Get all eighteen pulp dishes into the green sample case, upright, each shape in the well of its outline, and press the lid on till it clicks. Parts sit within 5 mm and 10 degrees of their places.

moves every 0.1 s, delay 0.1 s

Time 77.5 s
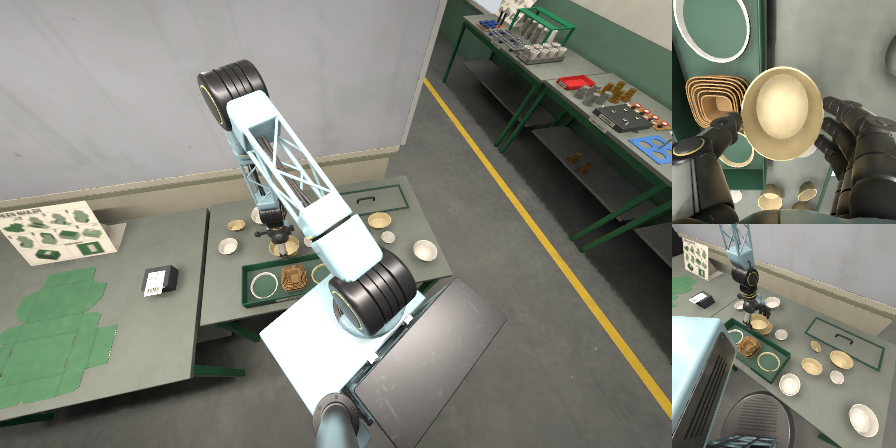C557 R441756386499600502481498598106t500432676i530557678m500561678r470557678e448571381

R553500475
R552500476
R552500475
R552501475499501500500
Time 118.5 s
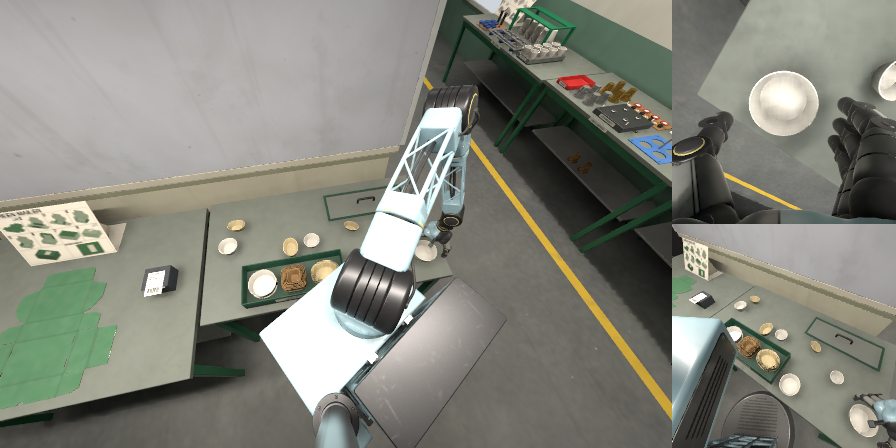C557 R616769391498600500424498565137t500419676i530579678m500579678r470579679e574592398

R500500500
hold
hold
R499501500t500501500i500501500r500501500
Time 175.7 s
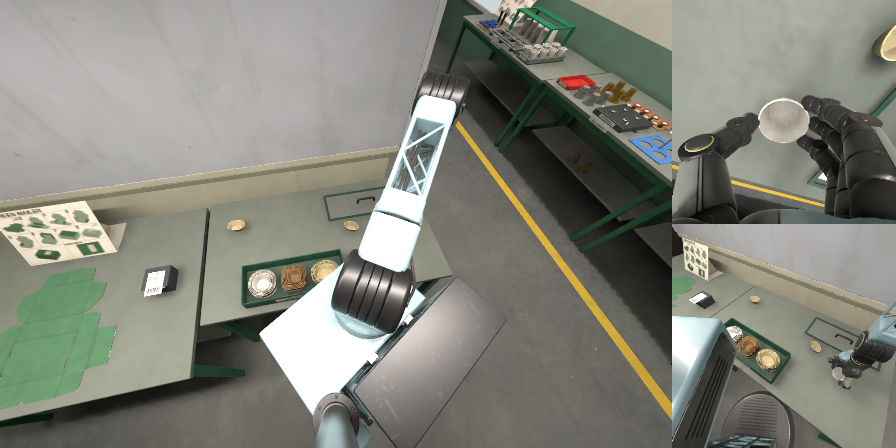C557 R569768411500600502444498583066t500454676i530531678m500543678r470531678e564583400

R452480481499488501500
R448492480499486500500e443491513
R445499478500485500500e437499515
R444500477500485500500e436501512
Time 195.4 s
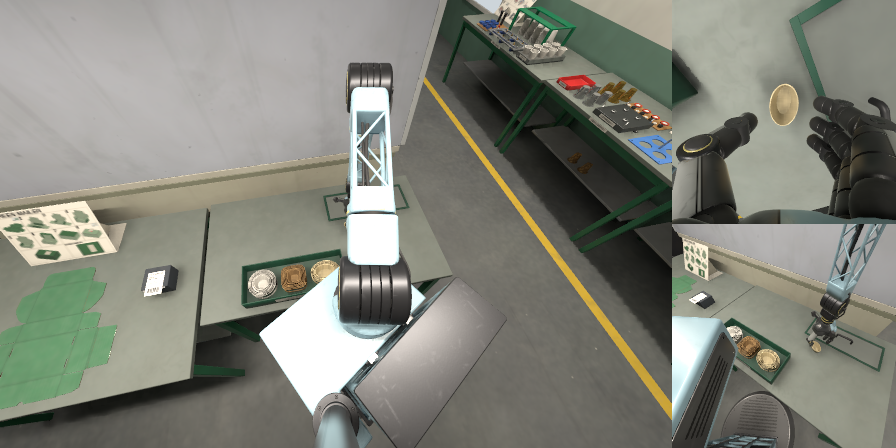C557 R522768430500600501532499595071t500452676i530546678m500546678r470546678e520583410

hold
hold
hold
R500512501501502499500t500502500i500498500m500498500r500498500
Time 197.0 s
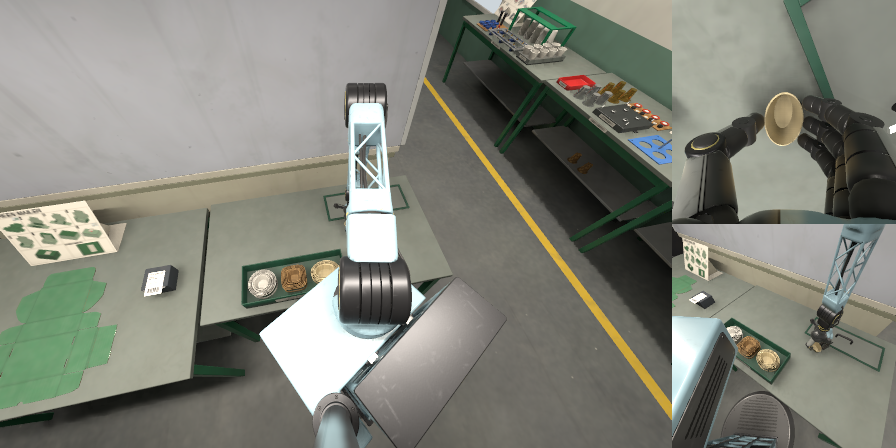C557 R522782431501600502536497593052t500461676i530532678m500536678r470531678e520598413

Ri500495500r500495500
Ri500499500r500495500
Rr500495500
Rt500502500i500499500r500499500
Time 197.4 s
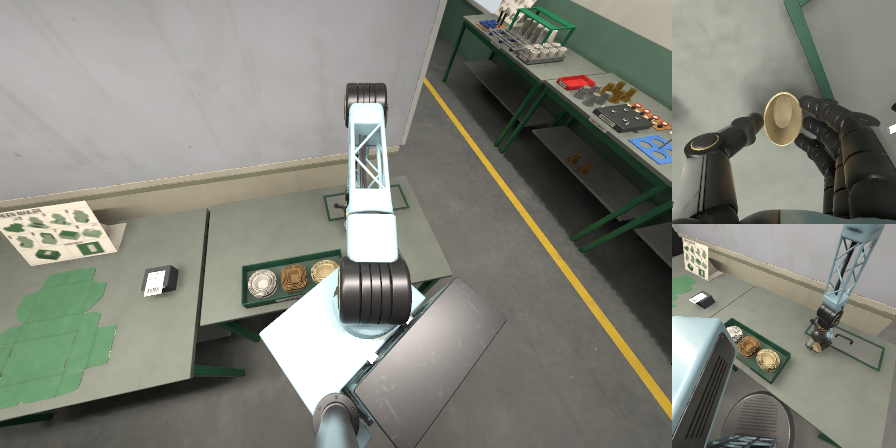C557 R522782431501600502536497593052t500461676i530529678m500536678r470527678e520598413

Rt500505499i500496499m500498499
Rt500508498m500497499r500498499
hold
Rm500497500r500497499
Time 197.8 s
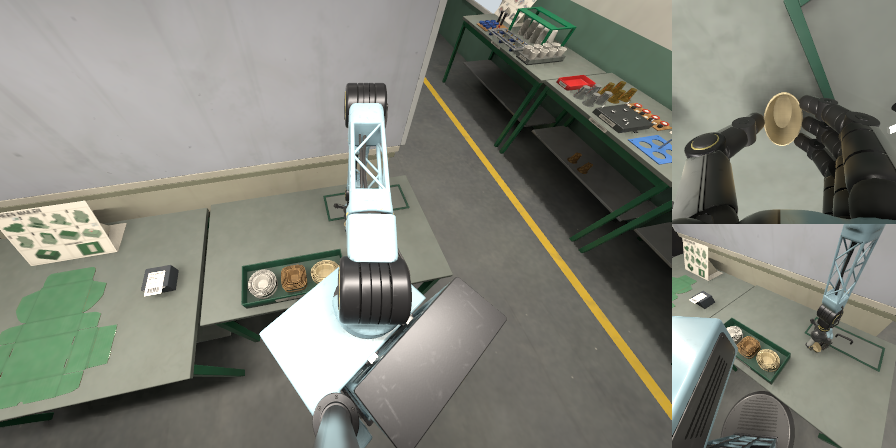C557 R522782431501600502536497593050t500462676i530528678m500535678r470527678e520598413

Rt500506499i500496499
R500498500
R500490500
R500479500
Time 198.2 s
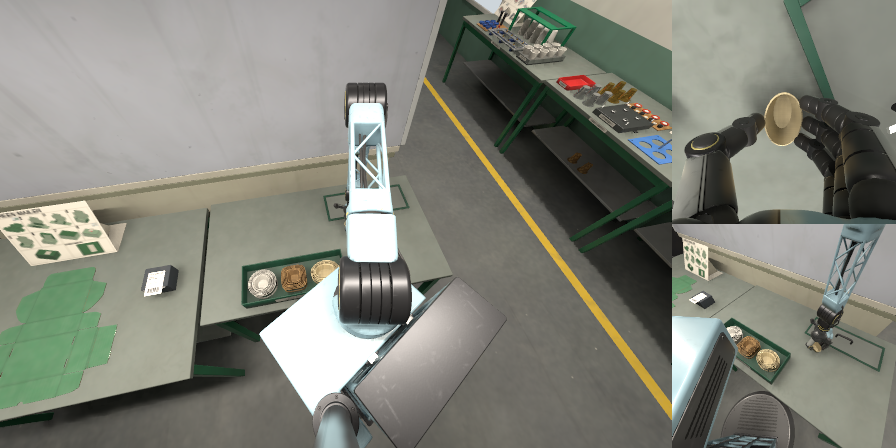C557 R522781431501600502536497593049t500463676i530528678m500535678r470526678e520597413

R499466499
R497458495
R492457484500498500500
R486463472500495500500
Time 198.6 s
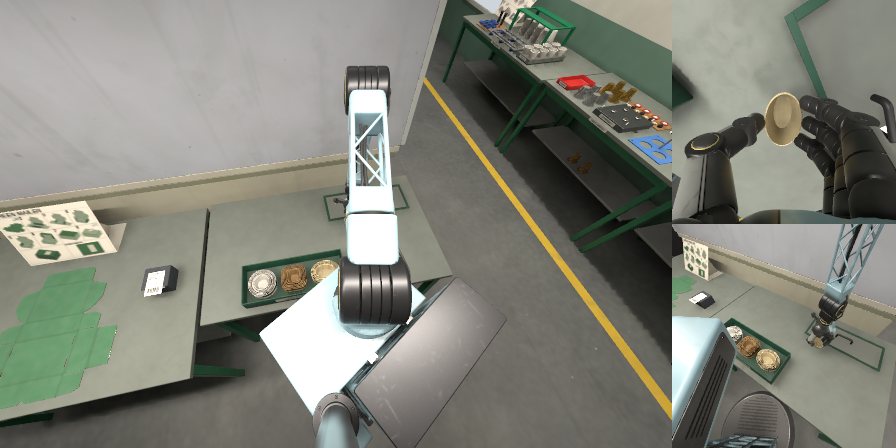C557 R522767429501600503536497593049t500463676i530528678m500535678r470526678e519585410

R480476461500492500500
R477488455499489500500
R476497451499488499500
R475500451499487500500
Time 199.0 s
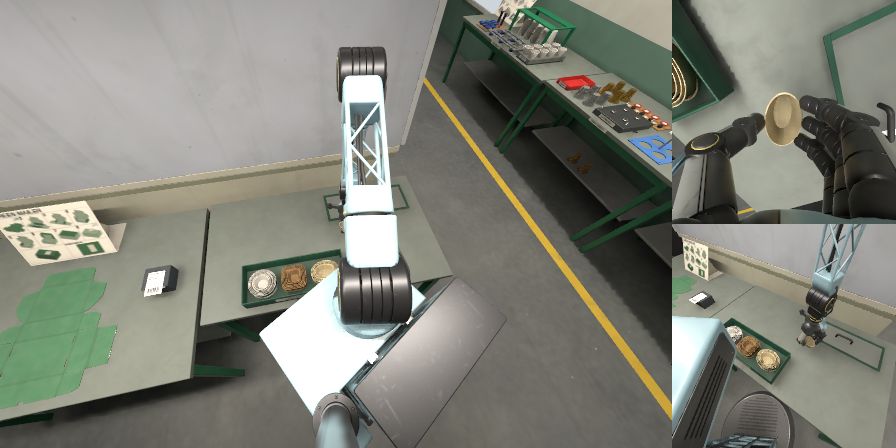C557 R514758413501600503524497597049t500463676i530528678m500535678r470526678e514573406

R474501450499487500500
R475500450499488500500
R475500450500488500500
R475500450500487500500
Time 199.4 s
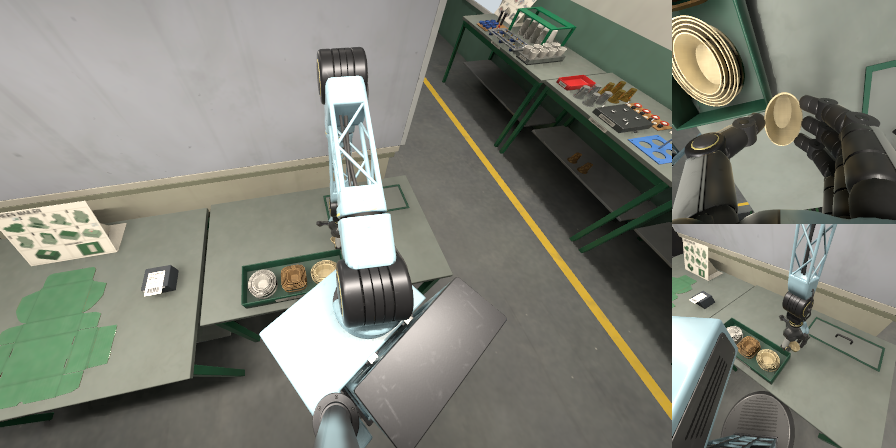C557 R503758393500600503506497600049t500463676i530528678m500535678r470526678e503574405

R475501450499487500500
R475501451499488500500
R477505454499488500500
R480508459500489500500
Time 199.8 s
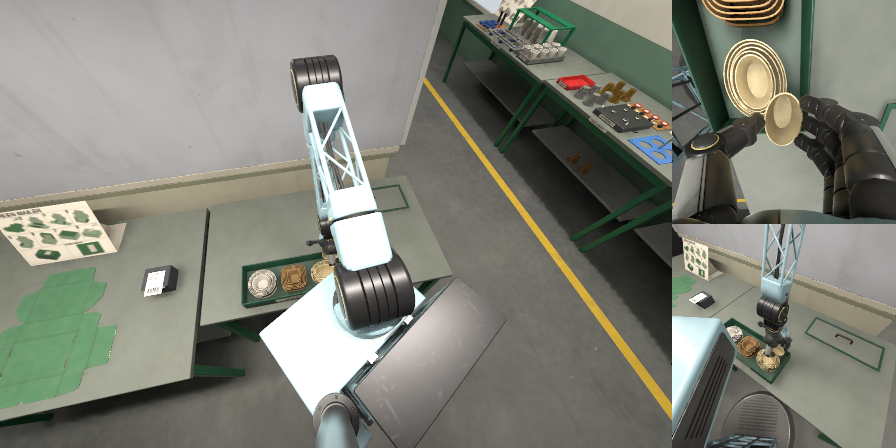C557 R493759373500600503488497599049t500463676i530528678m500535678r470526678e487578404

R486515471500493500500
R491517483500496500500
R496513493
R499505498
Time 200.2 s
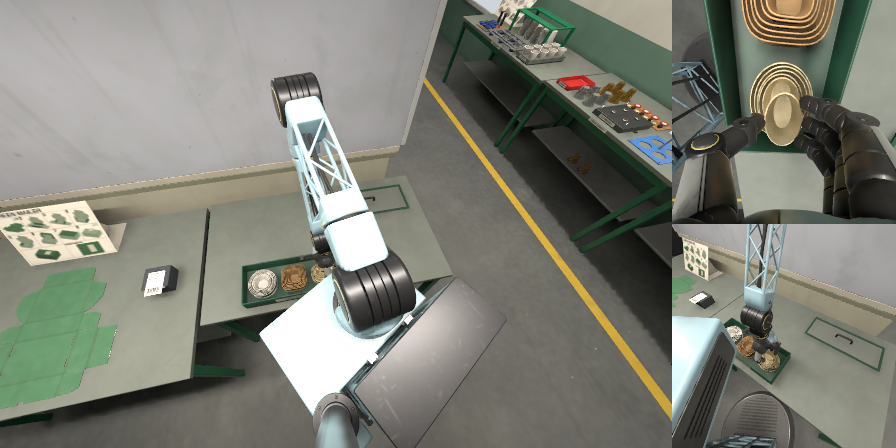C557 R488764363500600503479497598049t500463676i530528678m500535678r470526678e475587403

hold
hold
hold
R500506500
R500512500500501501500
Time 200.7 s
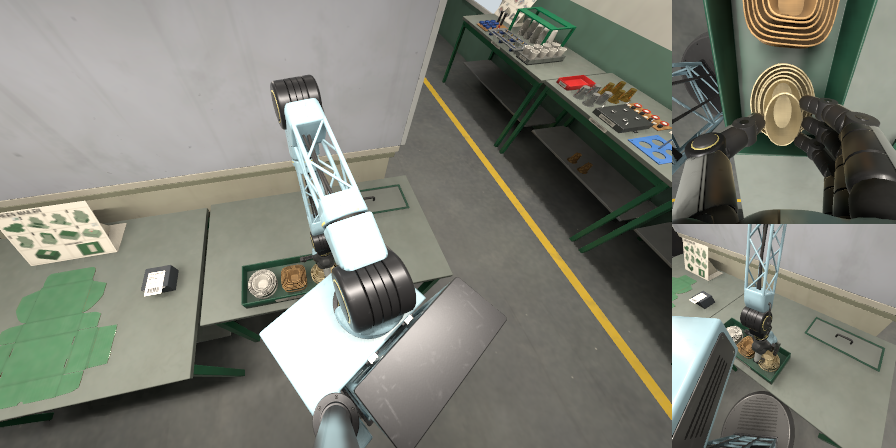C557 R488765363500600503479497598049t500463676i530528678m500535678r470526678e474589403

R500515500
R500513500
R500510500
R500507500
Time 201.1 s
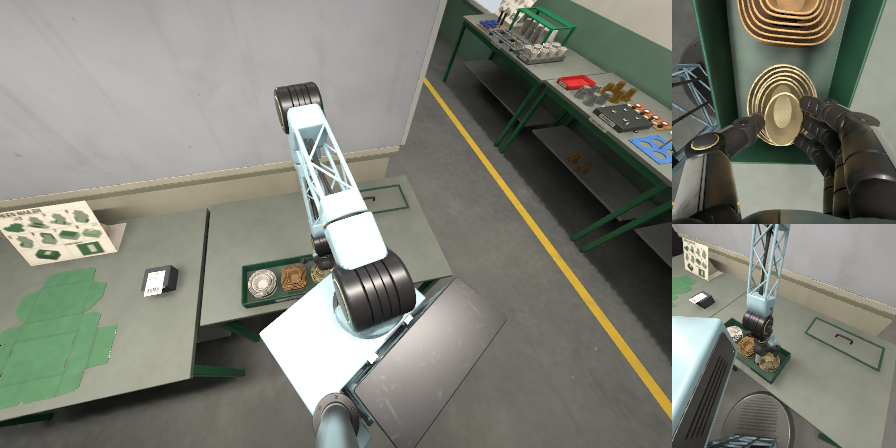C557 R488770363499600503480497598049t500463676i530528678m500535678r470526678e474594405

R500503500
hold
hold
Rt500493501i500504501m500505501r500504501
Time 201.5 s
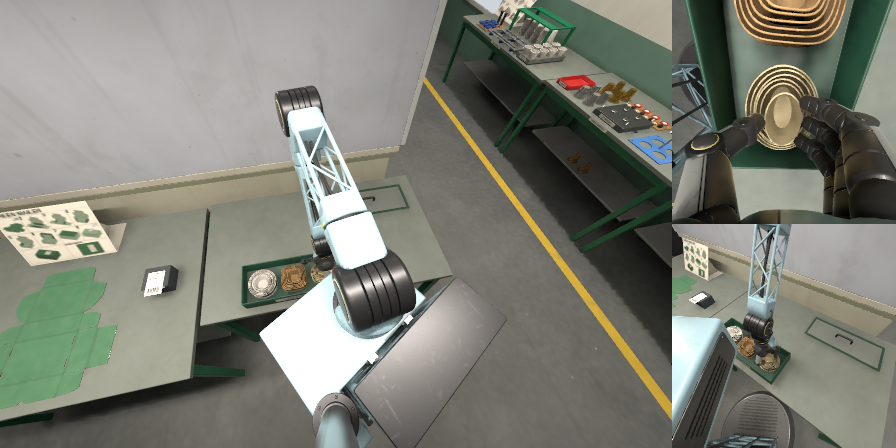C557 R488772363499600503480497598049t500463676i530528678m500535678r470526678e474597405

Ri500505501
Rt500493501r500504501
Rt500493500i500504500m500504500r500503500
Rt500494500i500503500m500503500
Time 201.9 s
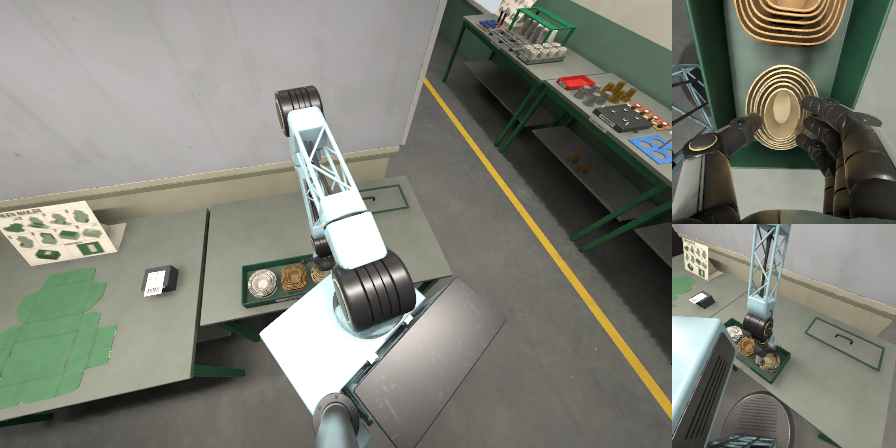C557 R488772363499600503480497598058t500457676i530532679m500539679r470530679e475596405

Rt500494500i500503500m500503500r500502500
Rt500494500i500503500m500503500r500503500
Rt500494500i500503500m500503500
Ri500503500m500503500r500503500
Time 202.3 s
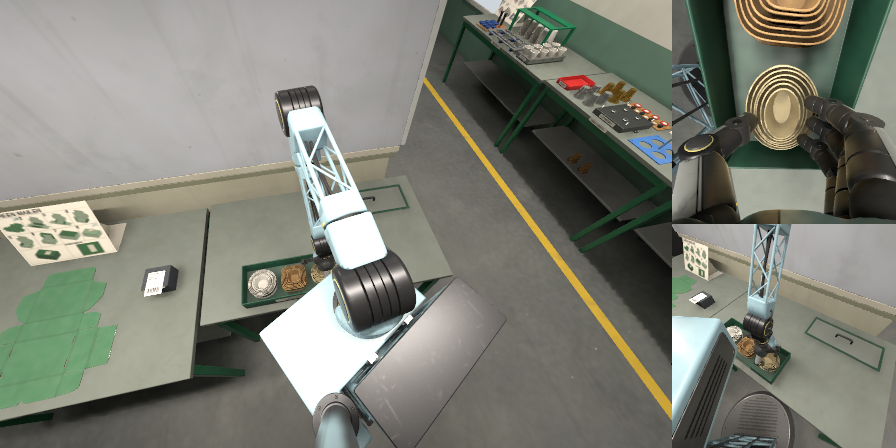C557 R488772363499600503480497598068t500451676i530535679m500542679r470532679e475596405

Rt500496500i500503500m500503500r500503500
Ri500503500m500503500
Ri500503500m500503500r500503500
R500498500t500501499i500496499m500497499r500496499
R502488503t500505499i500493499m500493499r500494499
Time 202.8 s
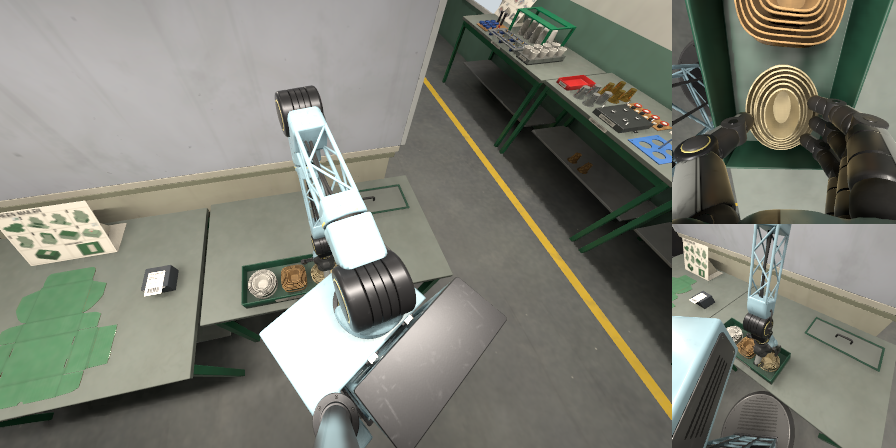C557 R488772363499600503480497598077t500446676i530539679m500546679r470536679e475596405

R504477508t500509499i500494499m500489499
R511475521t500511500i500495500m500488500r500496500
R518480535t500512500i500496500m500490500r500498500
R523489545t500512500m500495500
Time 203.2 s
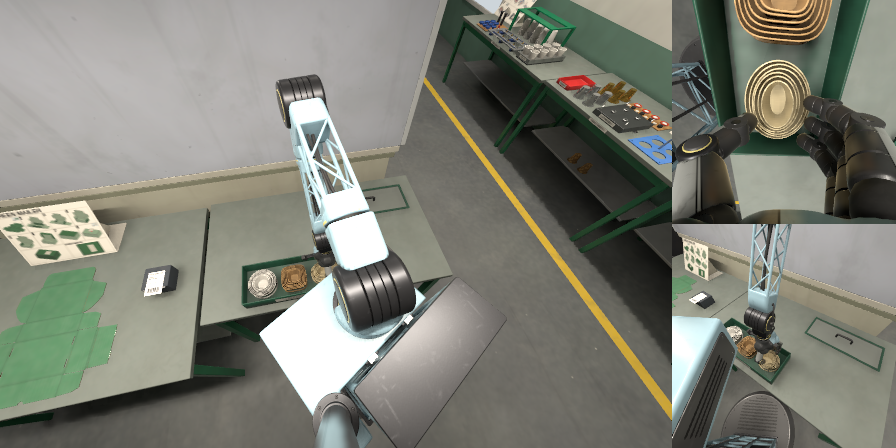C557 R490765367499600503480497598061t500453676i530533678m500536678r470530678e478587405

R525496549499500500500t500512500m500496500
R525500550t500501500i500498500m500498500r500499500
R525500551t500503499i500496499m500496499r500497499
R525499550500501499500t500502500i500499500m500499500r500500499
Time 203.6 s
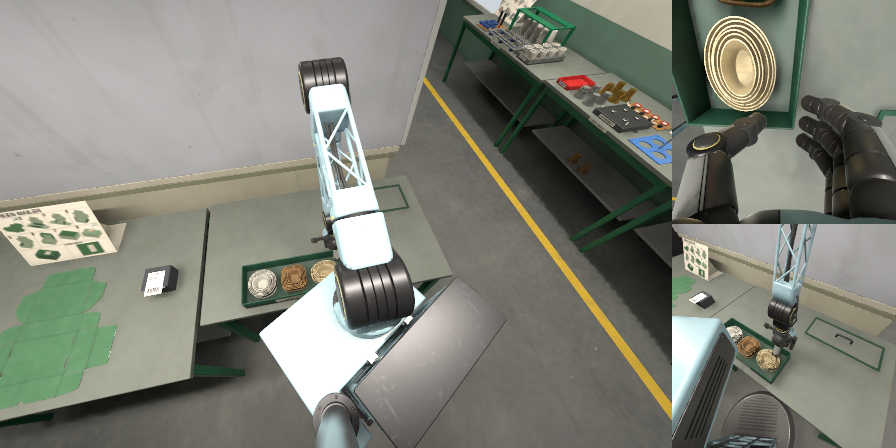C557 R499762385499600502480498598042t500464676i530530678m500530678r470529678e494579406

R525499549t500501500r500501500
R525499549t500503500i500499500m500499500r500499500
R525500550500500500500t500501500i500501500m500501500r500501500
R525500550t500499500r500501500
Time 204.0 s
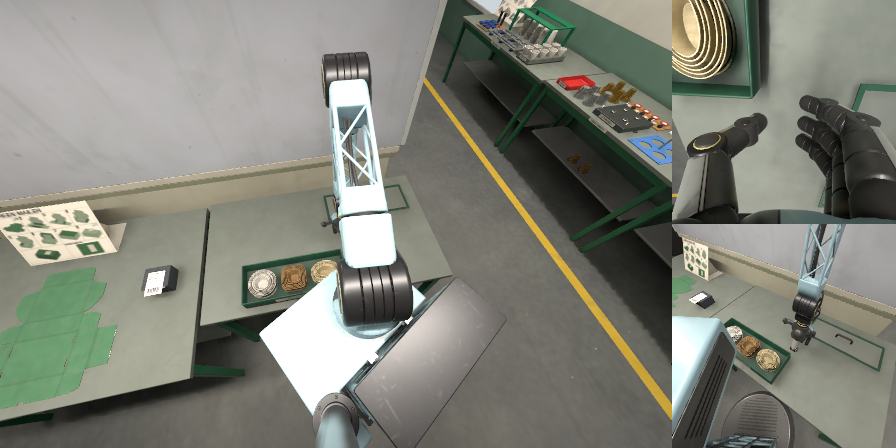C557 R510762405500600502480498598041t500465676i530528678m500529678r470529678e507577407

R525500550t500502500i500499500m500499500r500499500
R525499549500500500500t500505499i500498500m500497500r500497500
R525499549
R525500550t500500501i500502500m500501500r500501500
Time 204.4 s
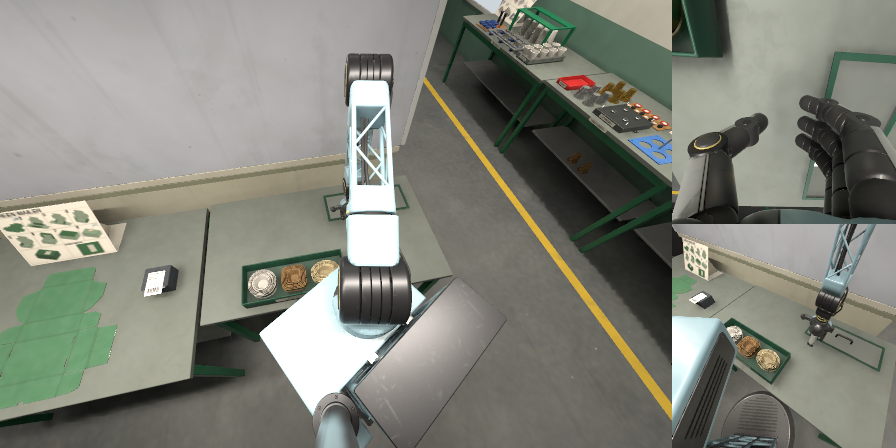C557 R520762426500600501480499598038t500467675i530528678m500528678r470528678e521578408

R526500550t500500501
R525500549500500500500t500499501
R525499549
R525500549
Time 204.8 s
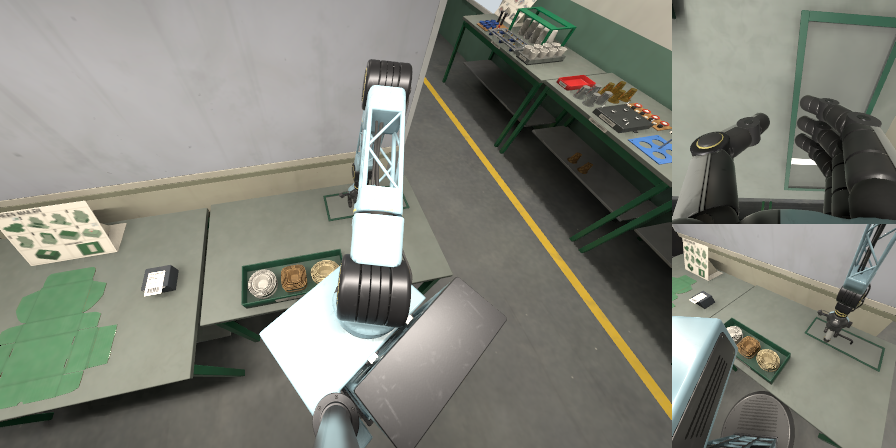C557 R530762446500600500480500598037t500468676i530529678m500529678r470529678e532583409

R524500549
R523502546
R522504542500501499500
R516509532
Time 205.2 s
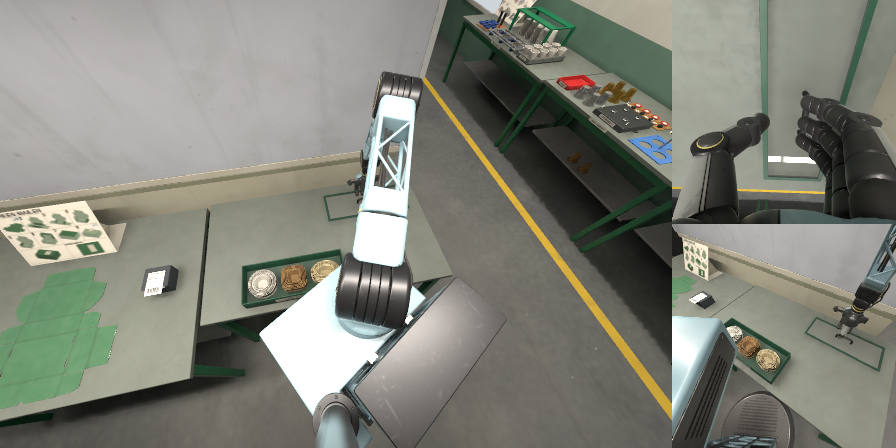C557 R540762466500600500480500598038t500468676i530530678m500529678r470529678e541591410

R510512522
R505509510
hold
hold
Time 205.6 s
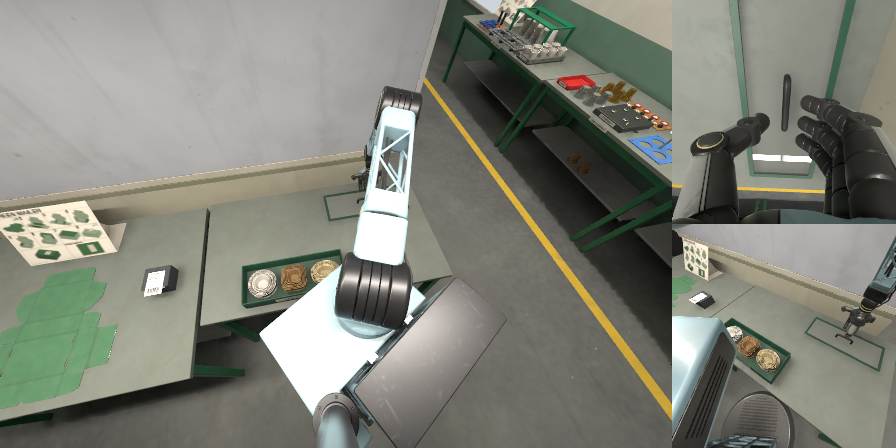C557 R545766475500600499481501598038t500468676i530530678m500529678r470529678e543601411

hold
R500500500
hold
R500500500
hold
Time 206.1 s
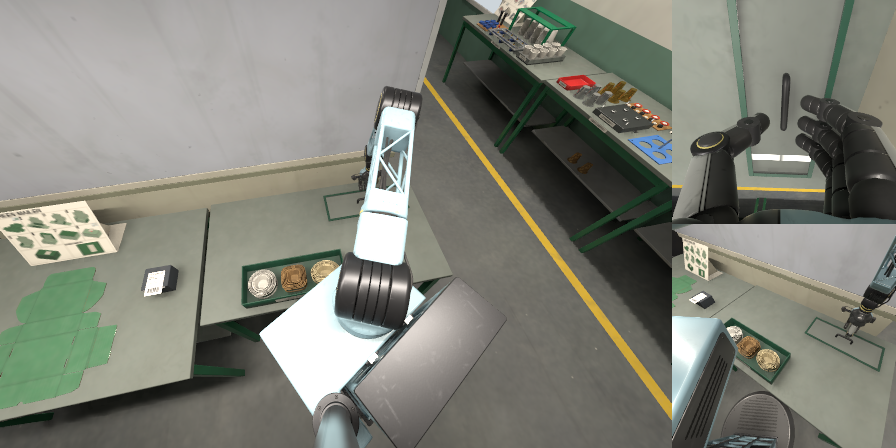C557 R545766476500600500481500598038t500468676i530530678m500529678r470529678e543601411

R500502500t500502500i500499500m500499500r500499500
R500512501t500505500i500496500m500496500r500496500
R501523502501500501500
R501528502t500505500i500496500m500496500r500496500
R501525502t500505500i500496500m500496500r500496500
